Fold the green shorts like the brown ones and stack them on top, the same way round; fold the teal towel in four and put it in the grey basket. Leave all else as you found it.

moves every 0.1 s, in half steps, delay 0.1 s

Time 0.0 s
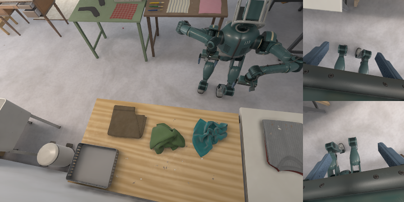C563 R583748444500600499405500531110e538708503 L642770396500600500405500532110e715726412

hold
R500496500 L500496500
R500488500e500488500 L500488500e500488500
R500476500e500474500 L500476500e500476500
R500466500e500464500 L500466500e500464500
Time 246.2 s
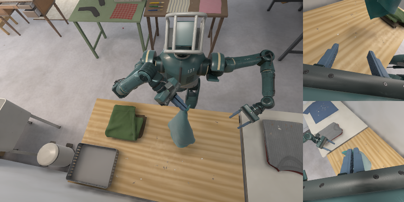C563 R519651313565561454443500418004e439676356 L605749323423553464457500591069e660710417

L479500493500510506500
L467498488500516508500
L459498482500520508497
L450498479500524511500
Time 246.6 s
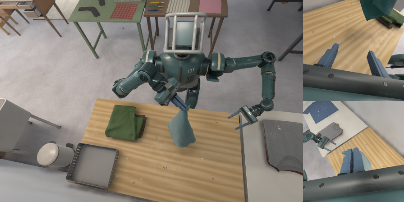C563 R519651313565561454443500418004e439676356 L601749322419550470464498593069e661710412

L446498478500526514500
L445498477500526514500
L445498477502526513500
L443496478500526514500
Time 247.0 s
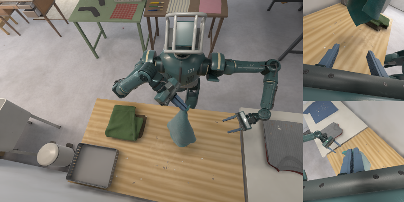C563 R519651313565561454443500418004e439676356 L589748317410542487483495598066e661708394

L446498478499526513496
Re500498500 L459498482500520508500e482500435
Re500498500 L469498489501514507500e484514456
L474500492501512507500e487516468
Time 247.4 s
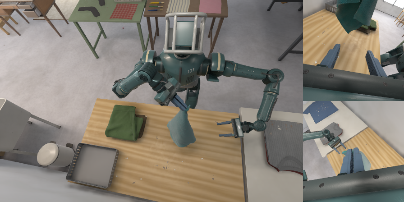C563 R519651313565561454443500418004e439676356 L577748313406534504503494600062e657707377

L476498490499512507500e486518469
L467498485499516507500e480520458
L455498481500522508500e467532440
L446496478502524513497e457536430
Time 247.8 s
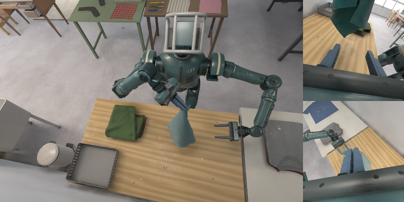C563 R519651313565561454443500418004e439676356 L571748310405528515513494599062e653711368

L443498478500526514500e450538431
L443498478499526513497e443540433
L443498478500526511500e436544437
L447496479502526513500e429542439
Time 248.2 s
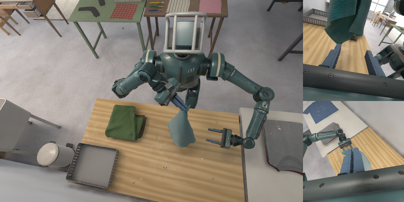C563 R519651313565561454443500418004e439676356 L559747306408519533533496594057e642719353

L452498481502524513500e429538450
L459498485499518510500e437532461
L469500489499512507500e452522472
L482500493500508503497e469512483
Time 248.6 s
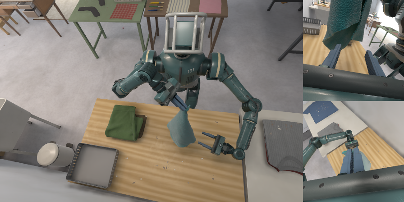C563 R519651313565561454443500418004e439676356 L548746302414510550550499587057e627728342

L493500496501504501497
hold
hold
hold
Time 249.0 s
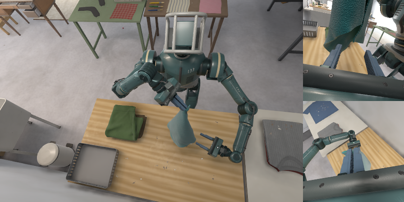C563 R519651313565561454443500418004e439676356 L546746301416508553553500585054e622730339

hold
hold
L493500504
L485502510
L476504516500502503500e494520506
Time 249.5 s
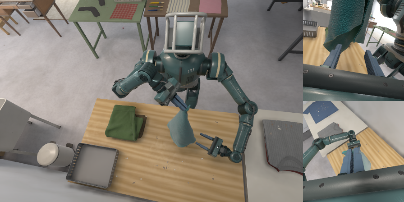C563 R519651313565561454443500418004e439676356 L545746301416508553553500585054e622730340

L471504519501504504497e489530506
L463504523e487532504
L459504524501504501500e486530506
L459504527503504503500e483530506
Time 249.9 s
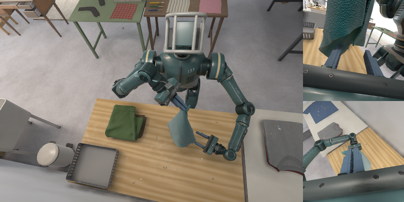C563 R519651313565561455443500418004e439676356 L539747305416506554555500584051e621735341

L461504526501504504500e482532507
L461504526e482530507
L461504526e485528507
L462502524
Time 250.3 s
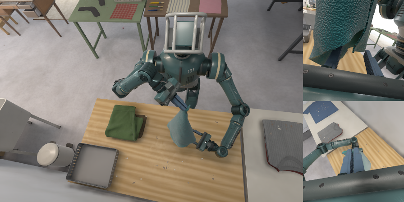C563 R519651313565561455443500418004e439676356 L530748311418504557557501582051e617742342

L468502522
L476500516
L482500513
L490500507
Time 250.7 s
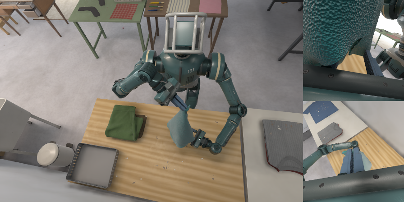C563 R519651313565561454443500418004e439676356 L523748316418504557557501582051e615745343

hold
hold
hold
hold
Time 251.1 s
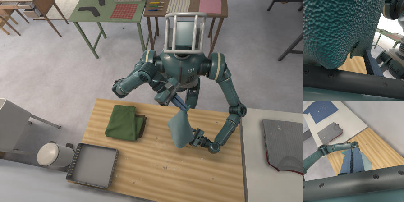C563 R519651313565561454443500418004e439676356 L521749317418504557557501582051e615745343

hold
hold
hold
hold
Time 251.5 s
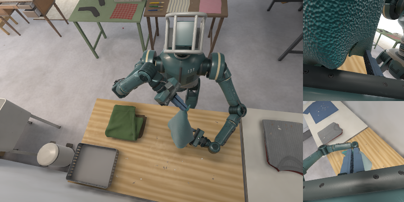C563 R519651313565561454443500418004e439676356 L521748317418504557557501582051e615745343

hold
hold
hold
hold
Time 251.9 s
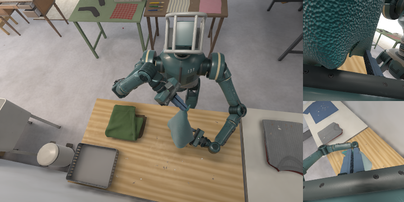C563 R519651313565561454443500418004e439676356 L521748317418504557557501582051e615745343

hold
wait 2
L500500500501500501460
L500500500501500501460
L500500500500500500460
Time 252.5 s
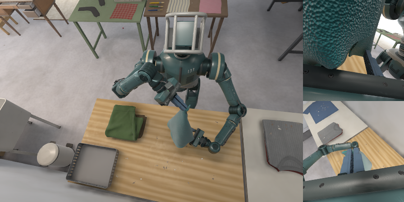C563 R519651313565561454443500418004e439676356 L521748317418504557557501582048e615745343

L500500500500500500461
hold
hold
hold
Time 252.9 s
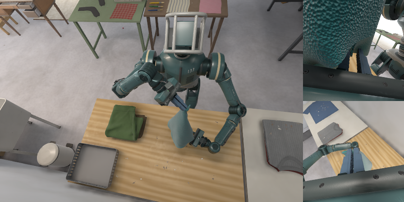C563 R519651313565561454443500418004e439676356 L521749317418503557557501582012e615746343

hold
hold
hold
hold
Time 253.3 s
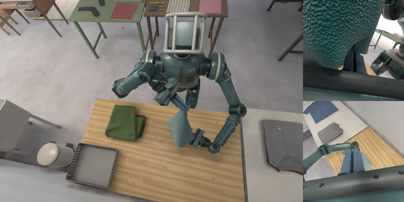C563 R519651313565561454443500418004e439676356 L521749317418503557557501582003e615746343

hold
hold
hold
hold
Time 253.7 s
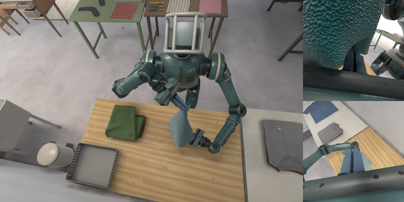C563 R519651313565561454443500418004e439676356 L521749317418503557557501582003e615746343

hold
hold
hold
hold
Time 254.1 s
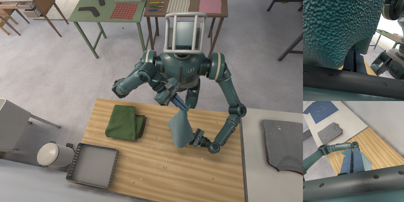C563 R519651313565561454443500418004e439676356 L521749317418503557557501582003e615746343

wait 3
R494500503501500501500 L508500500499498496500
R487502504500500503500 L517500500496496493500
R482502507500502506500 L527500498494494492500
R477506509499502507500 L535500495493490490500
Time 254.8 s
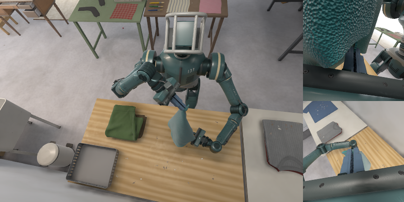C563 R518652314563562454442499418004e439676357 L524749317417507555555500583003e617745344

R473508510500502508500 L544498495493488487500
R469510512500502508500 L548498497491488486500
R468510510499504510500 L548498497490486485500
R468512510499504510500 L547496495490486485500e550466523
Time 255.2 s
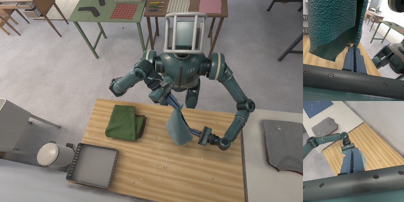C563 R512653316559566453441496419004e435676359 L532748316414517548548501587003e627741348

R469516512500502511500 L547494495491486486500
R470520510500502508500 L547490495491488486500
R470522510500504508500 L545488497490488485500
R470522510499504510500 L545484497490486485500
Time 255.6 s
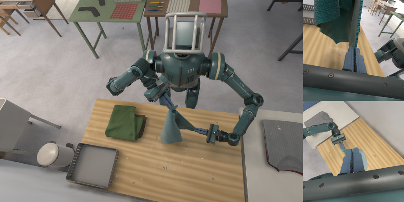C563 R505657318553570451439491421004e431677361 L544747314412532536538503592003e637734354

R473522510499504510500 L545484497490486485500
R473524510500504511500 L545484497491486483500
R473528510500504511500 L544482495491486483500
R475530512499502510500 L542480497490486485500
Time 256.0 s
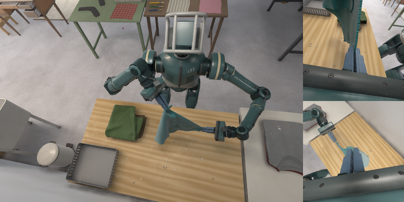C563 R499663321546573449437486423004e426679363 L554743313414545523529505596003e645726360

R476530510500502508500 L540478497491486486500
R476530510500504508500 L540476497491486486500
R479532510499504510500 L538476498490488485500
R479532510500504511500 L537476497490488485500
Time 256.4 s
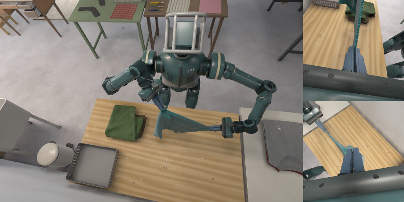C563 R494670323540576448437482425004e422682366 L563738313418556511519510598003e651719366

R480534509500504511500 L537474497490486485500
R482536507500504511500 L535472498491486483500
R483538509500502511500 L533470498491486483500
R485538510499502510500 L533470498490486485500
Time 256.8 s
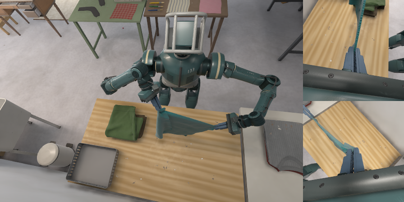C563 R490678325533578447436477427004e418685368 L570731312424565498511515598003e655713372

R486538509499504510500 L533470498490486485500
R486538509500504511500 L530468498491486483500
R487540507502504513500 L527468498491486483500
R489542509499504513500 L527466498490486485500
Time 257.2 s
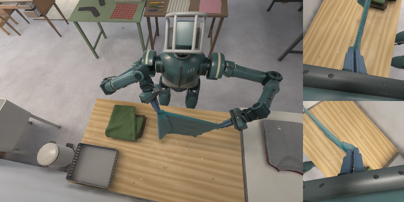C563 R488687326527580446436473428004e415689369 L576724312433573486503522597003e657709376

R492542509499504513500 L527466498490486485500
R493542507500504511500 L525464500490486482500
R494544506502504513500 L523464500490484482500
R494544506500504514500e497500503 L521464498491484483500
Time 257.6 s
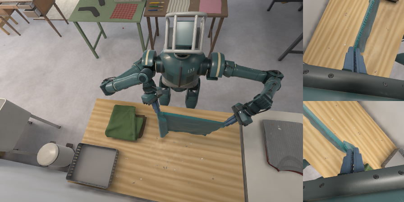C563 R488697328520581445436468430004e414692370 L580716312444579474497530595003e657707376

R496542507500504511500e496490510 L520466500493486485500
R497536506500504511500e499492504 L517470500491488486500e496492487
R496530504502504510500e501498499 L514476497491490489500e497490492
R496522501501504507500 L511482497494492492500
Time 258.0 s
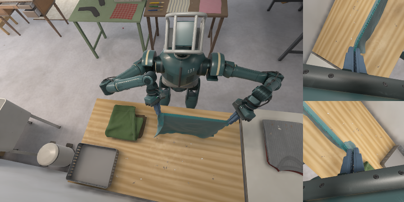C563 R488705329513582444437463432004e413692371 L583709312455582464491536593003e656706373

R494512503 L510490498
R493504501
hold
hold
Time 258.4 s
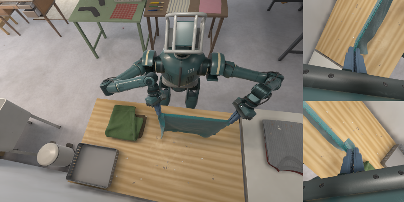C563 R489707329512582444436463432004e413692370 L583708312457582462491538592003e655705372

R494500500 L507498499
R501500499 L499498499
R507500499 L492498500
R506500500500500506500 L494498500
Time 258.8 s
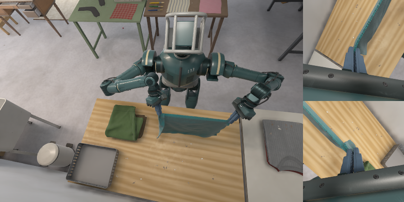C563 R490707329512582444436463432004e414692370 L582708313458582462490538592003e655705371

R500500500
hold
hold
hold
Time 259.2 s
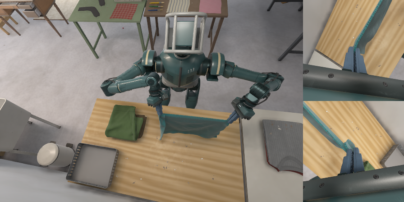C563 R490707329511582444437462432004e415691369 L582708313458582461490538592003e655705370

hold
hold
hold
hold
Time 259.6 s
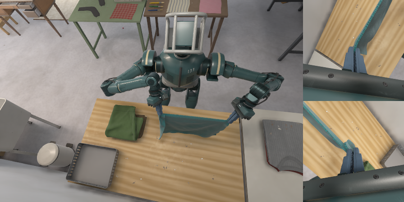C563 R490707329511582444437462432004e415691369 L582708313458582461490538592003e655705370

hold
hold
hold
hold
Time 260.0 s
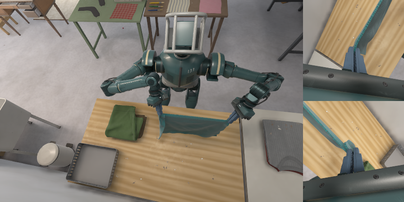C563 R490707329511582444437462432004e415691369 L582708313458582461490538592003e655705370

hold
hold
hold
hold
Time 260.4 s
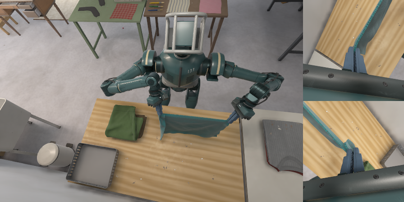C563 R490707329511582444437462432004e415691369 L582708313458582461490538592003e655705370

hold
hold
hold
hold
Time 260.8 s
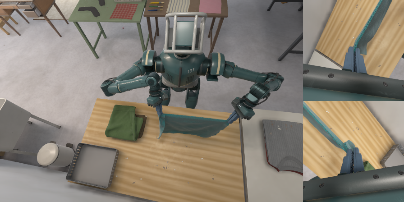C563 R490707329511582444437462432004e415691369 L582708313458582461490538592003e655705370

hold
hold
hold
hold
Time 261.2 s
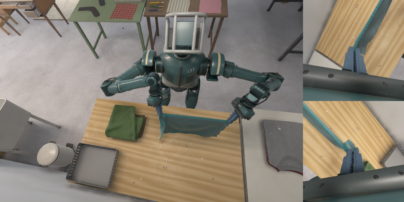C563 R490707329511582444437462432004e415691369 L582708313458582461490538592003e655705370

hold
hold
hold
hold
